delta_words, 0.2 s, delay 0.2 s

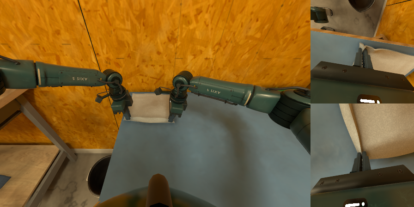R 74 430 391, -13 99 1, 8 0 100, 4. L -132 430 406, 15 99 0, 7 -1 100, 4. Base. Camera 1246, 0 65 76, 100 0 0

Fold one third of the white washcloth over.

R right 3 up 6 near 9 tipaway 0 close 2 L right 2 up 7 near 9 close 2 B500500500
